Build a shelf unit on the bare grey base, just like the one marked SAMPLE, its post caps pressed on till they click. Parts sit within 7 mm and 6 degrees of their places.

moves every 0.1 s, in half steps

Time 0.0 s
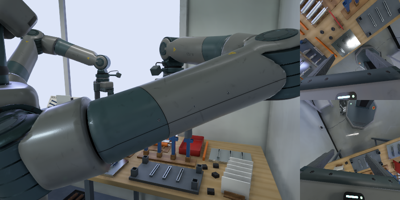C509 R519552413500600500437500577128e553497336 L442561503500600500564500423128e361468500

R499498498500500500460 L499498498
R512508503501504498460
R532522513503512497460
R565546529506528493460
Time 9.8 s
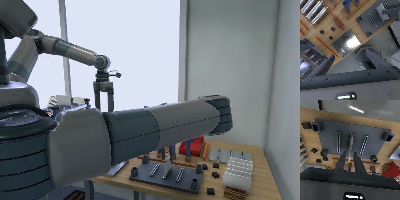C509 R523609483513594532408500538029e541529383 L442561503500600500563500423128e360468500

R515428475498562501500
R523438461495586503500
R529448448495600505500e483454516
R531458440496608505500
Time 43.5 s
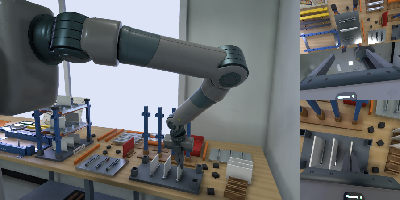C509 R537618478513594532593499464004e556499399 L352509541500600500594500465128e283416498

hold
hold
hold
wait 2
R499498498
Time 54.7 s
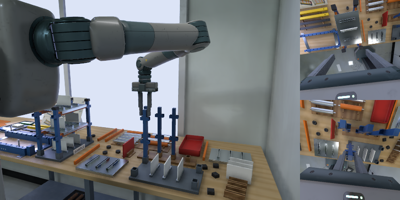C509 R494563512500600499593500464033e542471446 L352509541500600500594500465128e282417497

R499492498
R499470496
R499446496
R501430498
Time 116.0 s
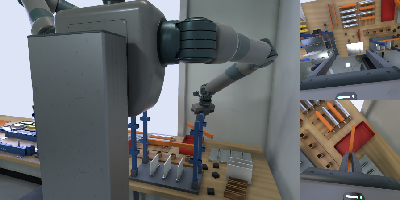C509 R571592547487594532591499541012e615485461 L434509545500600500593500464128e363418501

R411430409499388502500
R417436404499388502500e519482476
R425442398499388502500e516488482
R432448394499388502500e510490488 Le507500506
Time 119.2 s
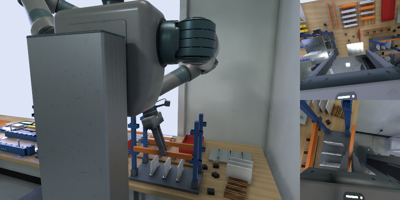C509 R516592458532594488464500407012e566493494 L433509545500600500593500464128e364418501

hold
R501498502
R502498507
R504500509
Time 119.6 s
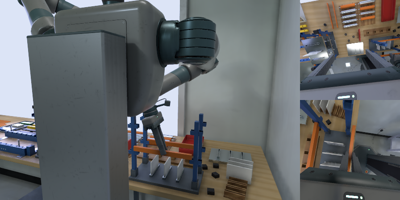C509 R517592459532594488464500407012e566492494 L433509545500600500593500464128e364418501

R505500512
R506500510
R506498510
R506498510
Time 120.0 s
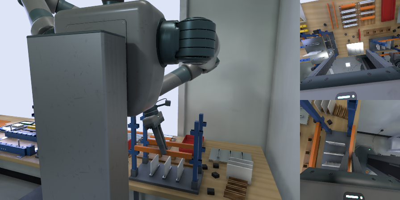C509 R517592461532594488464500407012e567492494 L433509545500600500593500464128e364418501

R506498510
R507498510
R507500510
R507500510
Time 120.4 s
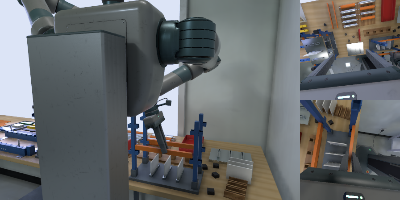C509 R518592463532594488464500407012e569491493 L433509545500600500593500464128e364418501

R506502508
R503506505
R501508502
R501510498
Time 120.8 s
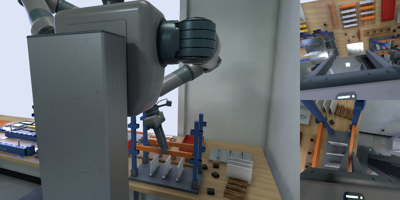C509 R519594465532594488464500407012e569491493 L433509545500600500593500464128e364418501

R501512498
R501512498
R501512498
R501512498
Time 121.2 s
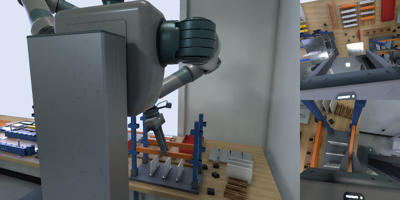C509 R519596465532594488464500407012e569493493 L433509545500600500593500464128e364418501

R501512496
R501512496
R501510496
hold
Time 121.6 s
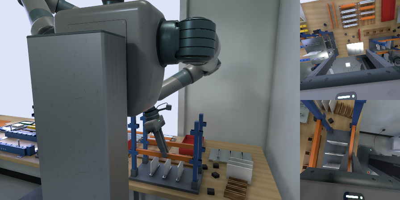C509 R518598465532594488464500407012e569495493 L433509545500600500593500464128e364418501

hold
R501502498499500502513
hold
hold
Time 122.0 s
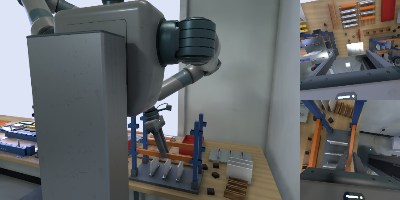C509 R518598465531594487464500407025e569495493 L433509545500600500593500464128e364418501

hold
R501494496
R501472496
R502444499500502500504
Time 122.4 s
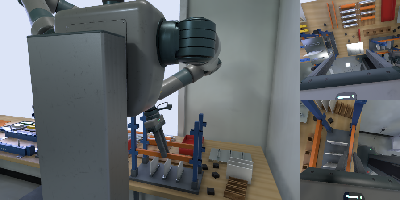C509 R518597465531594487464500407025e569494493 L433509545500600500593500464128e364418501

R509416507502520501500
R515398519501540502500
R534398543503568503500e595410458
R548408565503588505500e619418438
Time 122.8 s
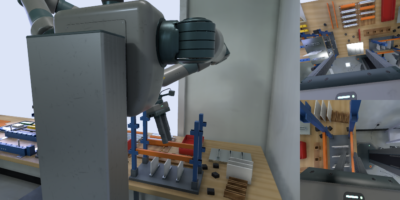C509 R522580469526595481442500419029e578482490 L433509545500600500593500464128e364418501

R558426583505602505500e622438426
R562444590505606505500e613458424
R563458593507608504500
R561470592508608502500
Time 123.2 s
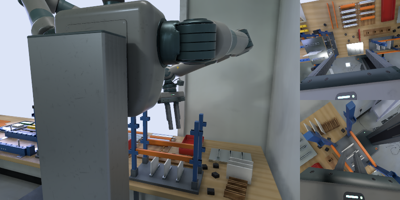C509 R532571484509596473406500467029e597473478 L434509545500600500593500464128e364418501

R561478592508608500500
R560486590508608500500e559500446
R561492588509606498500e551496450
R564500584509606498500e541500457
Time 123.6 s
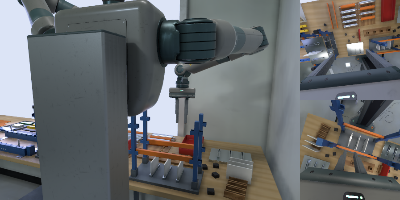C509 R541569499493597477404500527029e608472468 L433509545500600500593500464128e363418501

R565506580507606496500
R565512579507608496500
R566518575508608494500
R570526568506608493500e522508475
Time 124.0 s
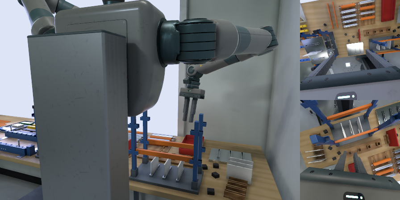C509 R551571511485598486432500573029e614473462 L434509545500600500593500464128e363418501

R574530562504608493500e519510478
R580534556504608493500e516508482
R582538550503608490500e512516487
R586542543501608490500e513516485
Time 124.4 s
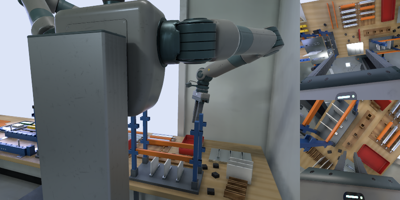C509 R565578522485599498494501600029e617475458 L434509545500600500593500464128e363418501

R589544537501608490500e509520490
R591546530500608492500e506514493
R595548525498608491500e503516497
R600548520496608493500
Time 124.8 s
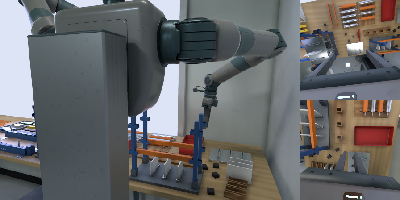C509 R580586528491599505553501585029e618477456 L434509545500600500593500464128e363418501

R603550517496608493500
R606552513493608494500
R607558511493608494500
R608564507493608496500
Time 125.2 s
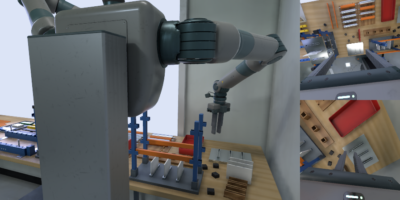C509 R598595530497600504593502538029e618482456 L434509545500600500593500464128e363418501

R610572506493606496500e485556517
R607580503493604496500e477564523
R591588501494594498500e472574527
R571590499496580499500
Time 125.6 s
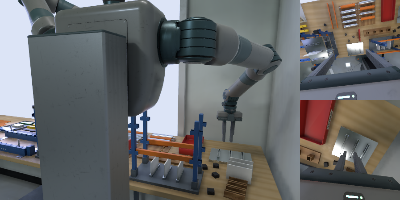C509 R614608531499600501598501481029e616492459 L434509545500600500593500464128e363418501

R542584497498556499500
R519566497499532498500
R507542498
hold
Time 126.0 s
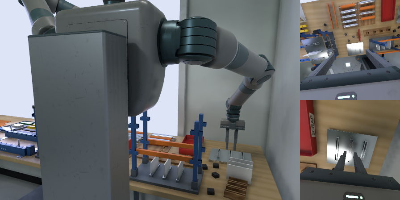C509 R618619531499600499593500463029e612502461 L434509545500600500593500464128e363418501

hold
hold
hold
R499518498
R501536498
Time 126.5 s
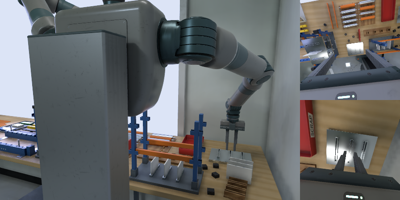C509 R619620531500600500593500462029e611503462 L434509545500600500593500464128e363418501

R499548498
R501546498
R498530499
hold
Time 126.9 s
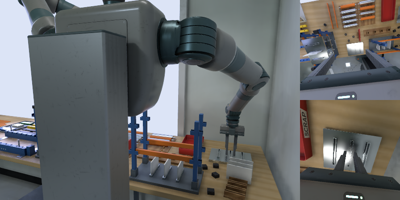C509 R619628531500600500593500463029e608509463 L434509545500600500593500464128e363418501

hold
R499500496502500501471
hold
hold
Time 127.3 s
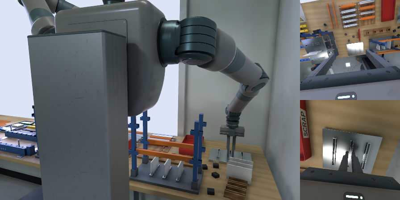C509 R618628531500600500593500463013e608510463 L434509545500600500593500464128e363418501

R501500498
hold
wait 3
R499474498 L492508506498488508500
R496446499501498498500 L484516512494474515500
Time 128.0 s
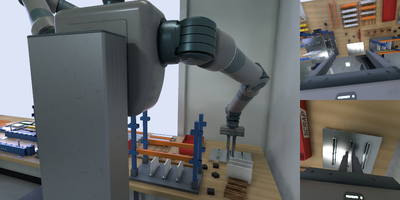C509 R618627531500600500593500463013e608510463 L433509545498600499595501467128e364417501

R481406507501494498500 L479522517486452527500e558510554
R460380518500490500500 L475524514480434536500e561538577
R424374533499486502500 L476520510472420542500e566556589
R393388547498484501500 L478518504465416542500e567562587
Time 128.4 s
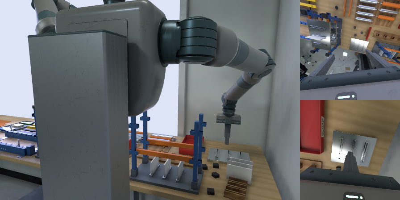C509 R611609535500600501595500468000e612496462 L429513548482597483598519503128e373421511

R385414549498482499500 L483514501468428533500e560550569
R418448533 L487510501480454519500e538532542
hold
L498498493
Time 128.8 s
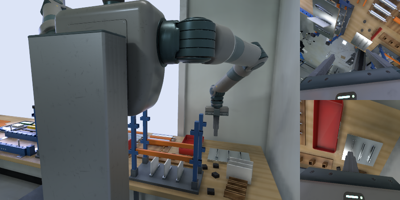C509 R598601541501600500597499474000e608488468 L427515549478591466592532525128e379427519

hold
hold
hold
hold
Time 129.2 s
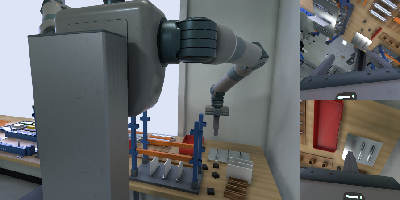C509 R599601540500600500597500474000e608488468 L428515548478592466591532525128e379427519

R517512492500502500529
R538524484500506500500
R567542469500510500500
R585554457500514500500
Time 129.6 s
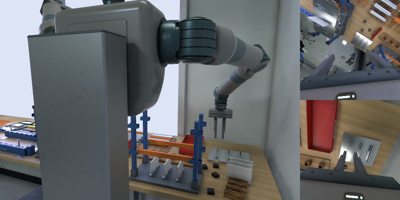C509 R605605538500600500596500471029e609491466 L427515548478592466592531525128e379427519

R585560455500514500500
R570562459500512500500
R543556473500508500500
R521548485
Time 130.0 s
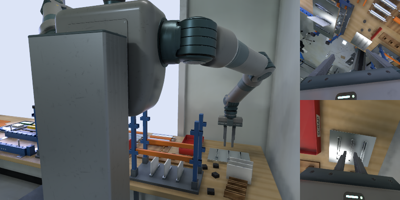C509 R616616532500600499594500465029e612499462 L428515548478592467592532525128e379427519

R506530493
hold
hold
hold
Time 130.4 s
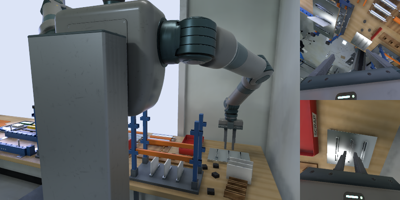C509 R616619532500600500593500464029e611502462 L428515548478592466592531525128e379427519

R501520496
R501542496502502501500
R501554496
R499552498
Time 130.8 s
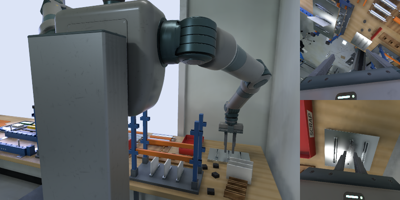C509 R617625532500600500593500464029e609506462 L428515548478592467592531525128e379427519

R499534498
hold
R499504498501500498500
R499500498501500498471
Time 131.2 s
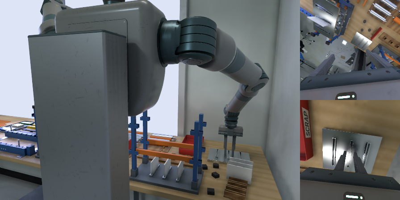C509 R617629532500600500593500464029e608510463 L428515548478592467592531525128e379427519

hold
hold
hold
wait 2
R499474498
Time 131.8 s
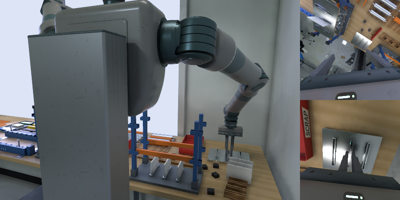C509 R617629532500600500593500464013e608510463 L428515548478592467592531525128e379427519

R496448499
R484408506500496500500
R463380513500490500500e519412505
R427374529500486500500e500408523
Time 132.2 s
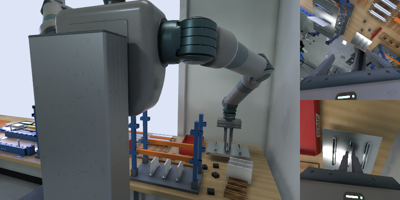C509 R613615534501600501594500467013e611500462 L428515548478592466592532525128e379427519

R396382544500482500500
R369402553499480502500
R355418559499478502500
R346430561500476500500
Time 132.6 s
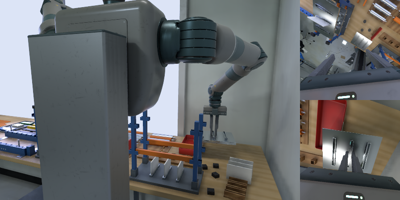C509 R592599543500600500597500477013e607488469 L428515548478592466592532525128e379427519

R342436560500476500500
R342440560500476500500
R342446561500476500500
R345446564500478500500e392490574
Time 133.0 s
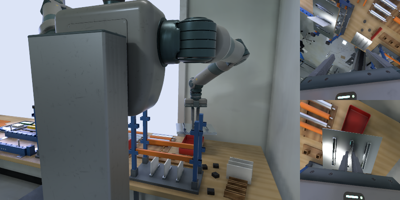C509 R567590553501600500600499491013e595483480 L428515548478592467592532525128e379427519

R349448566500480500500e385492570
R365448560501484502500e394492560
R385450549501486502500
R415458536502490501500
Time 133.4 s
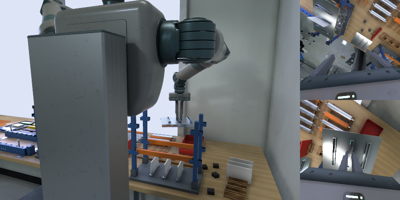C509 R545582563500600500600500501013e578481490 L427515549478592466592531525128e379427519

R440466523
R465478513
hold
hold
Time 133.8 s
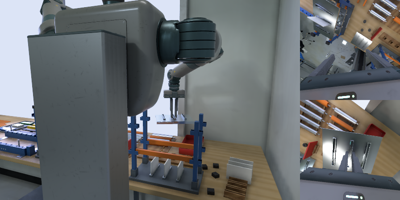C509 R539579566500600500600500502013e571480493 L427515548478592467592531525128e379427519

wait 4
R502496494
hold
R504494495
hold
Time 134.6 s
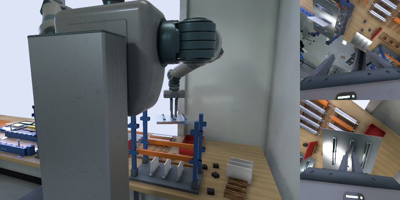C509 R539579566500600500600500502013e571480493 L427515548478592466592531525128e379427519

hold
R501496496
hold
B500500499
B500502494
B500505484
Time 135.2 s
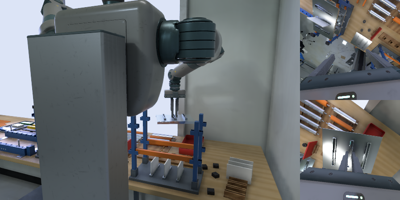C509 R540579565500600500600500501013e572480492 L429515549477592467592531524128e380427519

B500508473
B501511462
B502514453
B502516444
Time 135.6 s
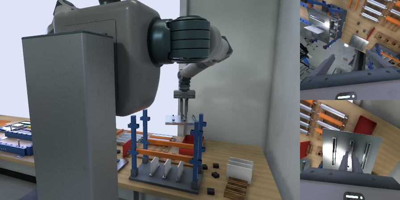C509 R556579557500600500599500488013e577480482 L443515555473592470594531512128e390427531

B502518436
B502520430
B502522426
B502522424
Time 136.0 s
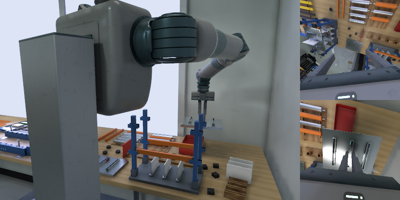C509 R578579542500600500595500470013e585480462 L467515561468592475595531494128e412427549

B502522423
B502522423
B503522425
B503520430
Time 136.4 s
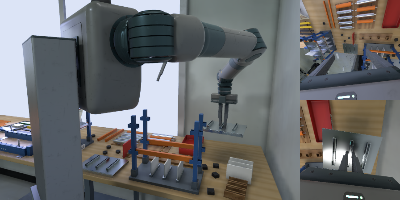C509 R602579515500600500584500446013e588480438 L500515562463592485590532470128e440427563

B502518436
B501516443
B501514451
B501511461
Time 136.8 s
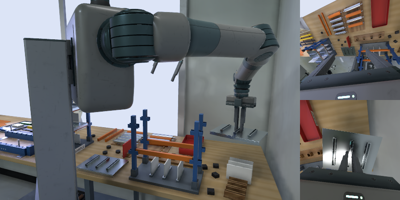C509 R613579496500600500575500434013e587480420 L519515558461591490584532457128e463427569

B501508472
B500505483
hold
hold
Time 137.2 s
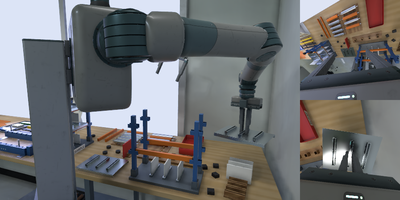C509 R616579489500600500571500430013e586480414 L526515556460591493582532452128e471427570

R492496498 L494498498 B500500500
R477496508500498500500 L481508507500498500500
R453498526500496500500 L462524518499496502500
R418500554500490500500 L431544539500490506500
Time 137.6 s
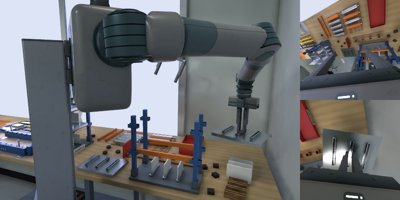C509 R612579491500600500572500431013e585479415 L522517558460591492582532453128e469428571

R390504581500484500500 L406560555499486510500
R373506604500480500500 L386572566498480514500
R366508616500476500500 L379576568496476513500
R359508616502474501500 L387570562496478513500
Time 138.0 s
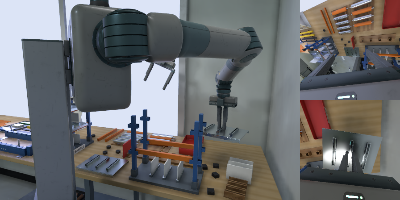C509 R592581508500600500580499440013e579480428 L504529569455588485585537462128e457435578

R352506606502472501500 L402560553499482510500
R341502586502470501500 L427544540500490508500
R334498568502472501500 L447532527501494504500
R330494550500474500500e439490568 L469518514
